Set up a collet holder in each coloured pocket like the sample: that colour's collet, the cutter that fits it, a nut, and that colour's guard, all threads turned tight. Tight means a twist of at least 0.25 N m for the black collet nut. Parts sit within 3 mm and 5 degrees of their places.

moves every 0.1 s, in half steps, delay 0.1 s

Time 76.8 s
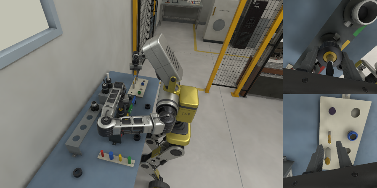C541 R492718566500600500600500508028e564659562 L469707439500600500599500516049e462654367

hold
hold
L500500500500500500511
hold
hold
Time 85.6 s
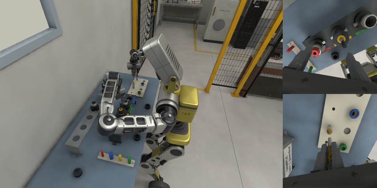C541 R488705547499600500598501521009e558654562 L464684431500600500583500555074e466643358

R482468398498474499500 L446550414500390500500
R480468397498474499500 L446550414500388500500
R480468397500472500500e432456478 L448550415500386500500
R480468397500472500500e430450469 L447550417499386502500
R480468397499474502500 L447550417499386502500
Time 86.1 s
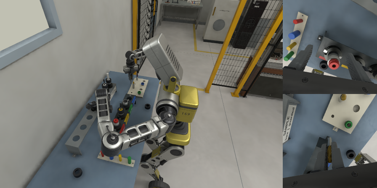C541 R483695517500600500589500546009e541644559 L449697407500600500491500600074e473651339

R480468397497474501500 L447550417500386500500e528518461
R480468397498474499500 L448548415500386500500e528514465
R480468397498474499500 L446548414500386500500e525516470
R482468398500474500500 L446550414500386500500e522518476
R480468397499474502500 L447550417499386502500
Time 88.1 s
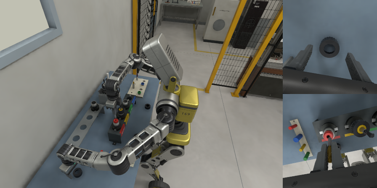C541 R463687415500600500523500597009e490632482 L412737348500600500457500410074e480665329

R498502499
hold
hold
hold
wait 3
R502506501 L500522500
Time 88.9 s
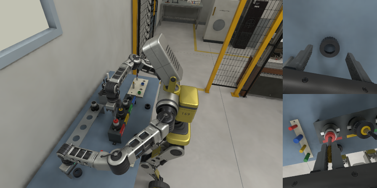C541 R463689415500600500523500597009e490632482 L412737348500600500457500410074e480666329

R503510502 L499544502
R502516501 L499548502
R502518501 L500534500
R500524500 L500518500
R499530502500498500500
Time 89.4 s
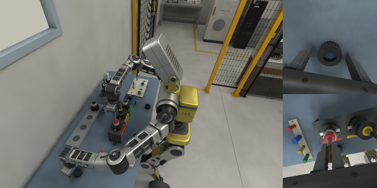C541 R464692415500600500524500597009e490633482 L412746348500600500457500410074e479669331

R500532500
R500530500500500500500
R500524500
R500518500
R500510500
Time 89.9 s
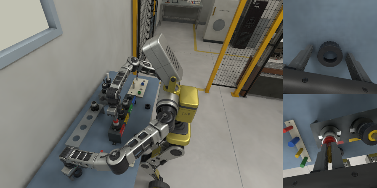C541 R464699415500600500523500597009e488637482 L412746348500600500457500410074e479669331

R500506500
hold
hold
R500504500500500500513 L500500500500500500464
hold
hold
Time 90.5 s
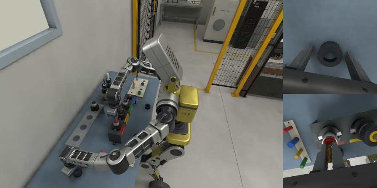C541 R464701415500600500523500597022e488638482 L412746348500600500457500410057e479669331

hold
hold
hold
R500486500 L502488501500498500500
R500466500 L504464505
R499440502500500500529 L515440518500492500500
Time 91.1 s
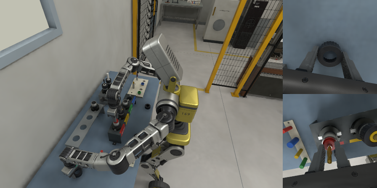C541 R464700415500600500523500597022e488637482 L412745349500600500458500409050e479669331

R501420503 L530424536500482500500e519462476
R507422520500502500500 L542422555500470500500
R518444548500504500500 L550428565501458498500
R526472576500506500500e515472576 L554436570501450498500
R532494594500508500500e519480597 L556438571501446498500
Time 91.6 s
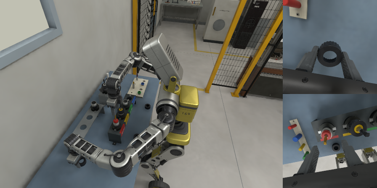C541 R465683419500600500524500597051e491629487 L420727359499600500478500403050e484661325

R536508603501512498500e522492604 L556438571500444500500
R537516606501516498500e528498605 L555436572500444500500
R535524605501518498500e533504601 L555438572501444498500
R535532600501518498500e536512596 L555438572501444498500
R533542597501518498500e540518592 L555438572501444498500
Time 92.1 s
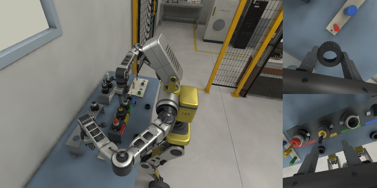C541 R473684443499600500534501594051e498627514 L433712376499600500522500403050e485656325

R533546597500518500500e545524588 L556438571501444498500
R533548597500518500500e551528586 L555436572501444498500
R533550597501518498500e557530581 L553436571501444498500
R531550596501516498500 L553438571501444498500
R532548594500516500500 L556440571501444498500e478452545
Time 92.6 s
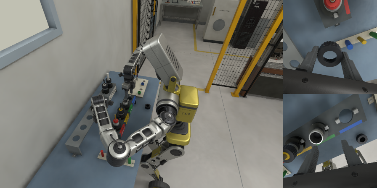C541 R482696469500600499549501587051e511633538 L448696395499600500568500426050e479649331

R534548595500518500500 L553446567498448499500
R534550595501518498500 L547456561500456500500
R533550597503518499500 L535478547501466498500
R531548596503518499500 L522506529501478498500
R532550594500516500500 L512518514500490500500
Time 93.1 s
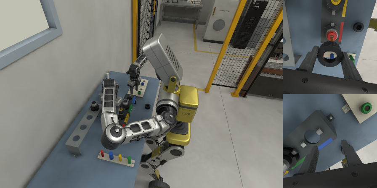C541 R492711497500600499564501577051e533646556 L462682413500600500594500466050e474638342

R532552594500516500500 L504512505500496500500
R532554591500516500500
R530554586503512499500
R524552568503508499500 L498498499
R515546541502506501500
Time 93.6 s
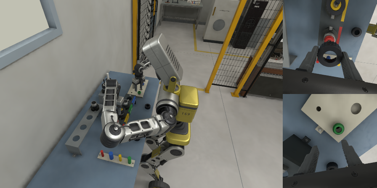C541 R501725522500600499574501567051e559658562 L464684415500600500596500471050e473638344

R507534520
hold
hold
hold
hold
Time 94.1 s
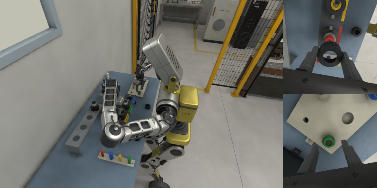C541 R503732528500600500576500565051e564661562 L464684415500600500596500471050e473638344

hold
R498500499
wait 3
L500504500
L497510501
L497522501
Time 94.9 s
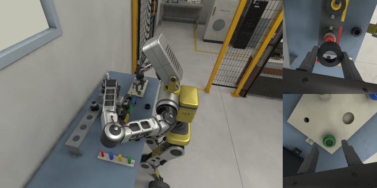C541 R502732527500600500576500565051e564661562 L464684415500600500596500471050e473638344

L500532500
L501544498
L500552500
L500550500
L500544500
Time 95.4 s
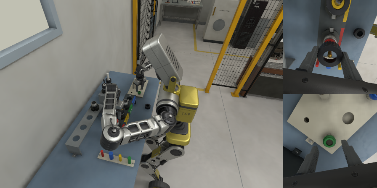C541 R502732527500600500576500565051e564661562 L463694415500600500596500471050e472643343

L502536501
L500528500
L500520500
L500516500
L500514500
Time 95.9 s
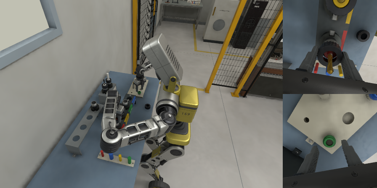C541 R502732527500600500576500565051e564661562 L463704415500600500596500471050e471647343

L500510500500504500500
L500504500502526501500
L499502502500552500500
L499502502500582500500e499502502
L499502502500604500500
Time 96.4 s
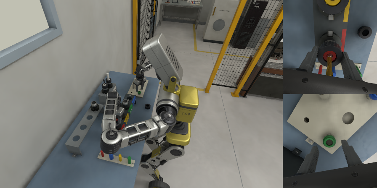C541 R502732527500600500576500565051e564661562 L463706415500600500589500454050e471649343

L499502502500614500500
L499502502500618500500
L500502500500618500500e499506502
L500502500500618500500
L500502500500618500500
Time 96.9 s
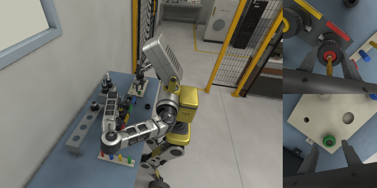C541 R502732527500600500576500565051e564661562 L463706415500600500508500400050e471650343

L500502500500618500500e499506502
L500502500500618500500
L500502500500616500500
L500502500500616500500
L500502500500616500500e499504502
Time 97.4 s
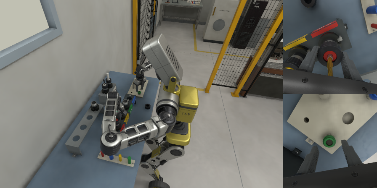C541 R502732527500600500576500565051e564661562 L463706415500600500416500446050e471652343

L500502500500616500500
R500500500 L500502500500618500500
L500502500500618500500
L498502499500616500500e500504500
L498502499500616500500
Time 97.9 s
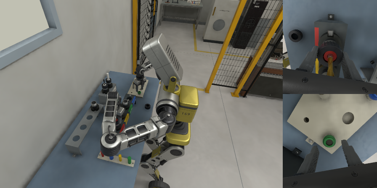C541 R502732527500600500576500565051e564661562 L464706415500600500412500548050e470654343

L498502499500616500500
L498502499500616500500
L498502499500616500500e500500500
L498502499500618500500
L497502501500618500500
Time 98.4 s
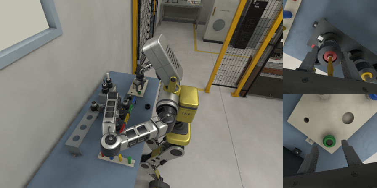C541 R502731527499600500576500565051e564661562 L464706415500600500499500600050e470655343

L497502501500616500500
L497502501500612500500
L497502501500594500500
L497502501502570501500e501498503
L499502502502538501500
